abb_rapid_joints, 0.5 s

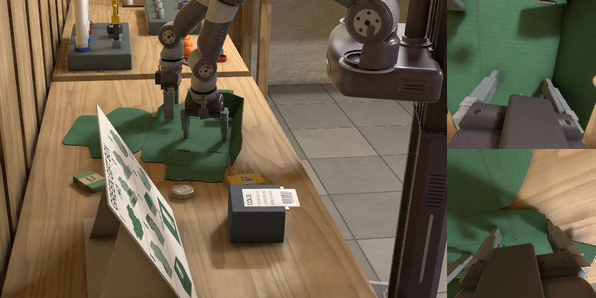R joints -5 83 -1 52 5 46 -4, 592 -124 817, -1 6 -100, 9 -99 -6, 94. L joints -14 53 31 76 42 21 -116, 461 37 818, 0 -25 -97, -100 0 0, 94. Torso joints 777. Base. Camera 158 1744 1568, 13 -90 -42, -99 -16 2
T_ROB_R: MoveAbsJ [-5.4,83.2,-0.9,52.4,5.2,45.6,-3.6], vmax, fine, tool0;
T_ROB_R: g_MoveTo 94.0;
T_ROB_L: MoveAbsJ [-13.6,53.3,30.6,76.4,41.7,21.3,-115.6], vmax, fine, tool0;
T_ROB_L: g_MoveTo 94.0;
Set_torso [776.8];
Set_base [0.0,0.0,0.0];

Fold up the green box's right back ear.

T_ROB_R: MoveAbsJ [-5.6,77.8,-0.5,56.3,9.1,47.0,-6.1], vmax, fine, tool0;
T_ROB_R: g_MoveTo 80.0;
T_ROB_L: MoveAbsJ [-13.7,55.0,31.1,74.5,43.3,21.7,-117.2], vmax, fine, tool0;
Set_torso [775.8];
Set_base [0.0,-0.1,0.0];
